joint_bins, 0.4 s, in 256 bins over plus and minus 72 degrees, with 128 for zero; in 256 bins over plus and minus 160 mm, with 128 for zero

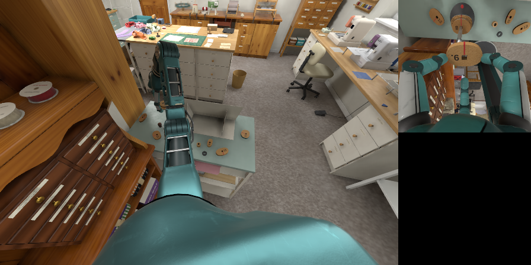R joints 15 65 75 30 -112 161, 615 -78 1119, -14 9 -99, -90 -44 8, 67, tips 0 -45 152, 38 22 152, -31 18 151. Torso joints 653. Base. Head -24 52. Camera 98 -31 1541, 56 -25 -79, -41 -91 0

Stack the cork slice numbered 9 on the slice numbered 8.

127 129 122 125 134 124 91 128 128 128 128 128 128 128 128 128 128 128 128 128 128 128
